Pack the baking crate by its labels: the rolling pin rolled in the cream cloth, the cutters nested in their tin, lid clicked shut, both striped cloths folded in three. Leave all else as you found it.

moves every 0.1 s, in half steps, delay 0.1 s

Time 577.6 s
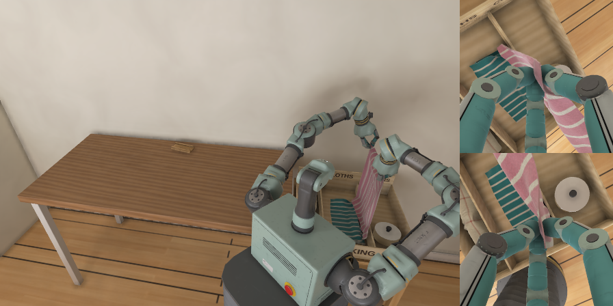C533 R652689491525587543538532413000t500496648i510508648m495505648e654641397 L664690551546589506587456480000t500510648i506495648m496496647e573655521

R467514502 L467514502500500502500
R469516503 L467516502500500502500
R471518501 L469518501
R473520502500500502500 L469520501498500501500
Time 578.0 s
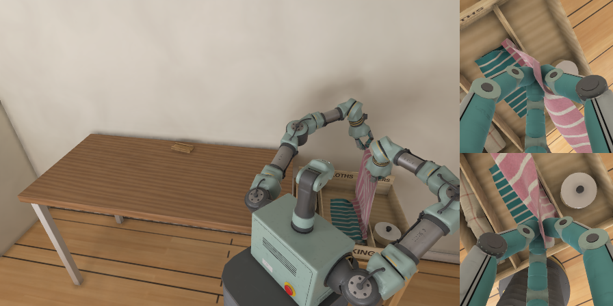C533 R647692492525587543538532413000t500496648i510508648m495505648e653641400 L658692552545589505588457481000t500510648i506495648m496496647e566656526

R471522501 L471520501498500501500
R472520504498500501500 L471520501
R470520503 L471520499498500501500
R473520502 L471522501499500504500
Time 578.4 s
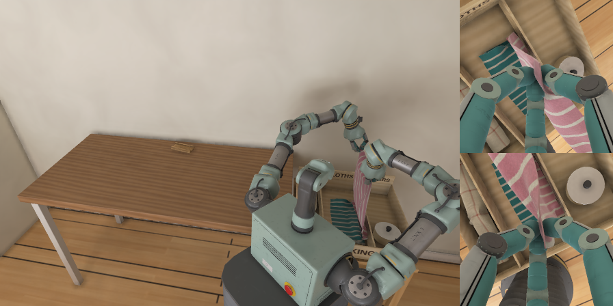C533 R642696493525587543538532413000t500496648i510508648m495505648e653642402 L653696552545589504588457481000t500510648i506495648m496496647e561657529

R473522500500500502500 L473522502
R475524500 L473522502499502504500
R475524502499500504500 L475522500499502504500
R473522502 L473524502499500504500
